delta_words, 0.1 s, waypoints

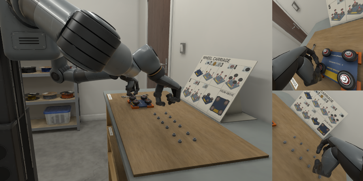R 122 245 763, 0 100 0, 93 0 38, 8, tips 17 29 108, 25 64 109, 6 43 75, -13 40 66. L -21 293 1094, -1 100 0, -44 -1 -90, 2, tips 17 -33 107, 25 -58 109, 6 -44 74, -13 -40 66. Base. Camera 1243, 0 23 97, 100 0 0

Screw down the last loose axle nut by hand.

R away 1 open 1t499499500i499500500m500500500r500500499 L right 1 ccw 7 open 1t500502500i500501500m500500500r500500499 B500500499
